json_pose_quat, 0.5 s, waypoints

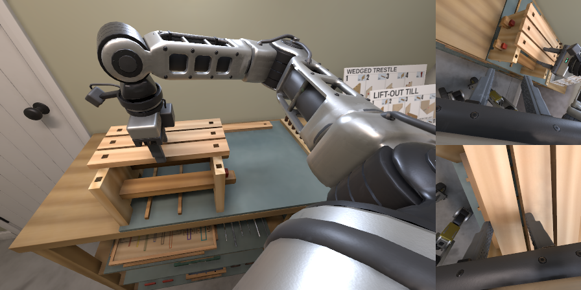R 410 -148 208, 16 -10 -98, 82 -53 19, 53. L 436 162 326, 13 -68 -72, -33 -72 62, 44. Base. Camera 104 -56 460, 57 -51 -64, -66 -75 0
{"right": {"position": [0.410, -0.148, 0.208], "rotation": [0.084, 0.874, 0.476, 0.046], "gripper": 0.053}, "left": {"position": [0.436, 0.162, 0.326], "rotation": [0.352, 0.919, -0.131, 0.121], "gripper": 0.044}, "base": [0.000, 0.000, 0.000]}

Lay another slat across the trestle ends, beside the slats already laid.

{"right": {"position": [0.412, -0.161, 0.232]}, "left": {"position": [0.436, 0.162, 0.327]}}
